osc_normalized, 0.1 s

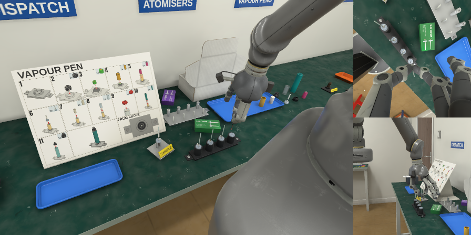R 373 -295 928, 12 -3 -99, 59 -81 9, 0, tips 0 -11 176, 30 95 176, 0 9 178, -30 95 176. Camera 111 259 1354, 55 -56 -61, -68 -73 6

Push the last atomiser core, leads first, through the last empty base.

[0.000, -0.003, -0.026, 0.000, 0.000, 0.000, 1.00, 0.000, -0.006, 0.006, 0.000, 0.036, -0.012, 0.000, 0.012, 0.006, 0.000, 0.030, -0.012]
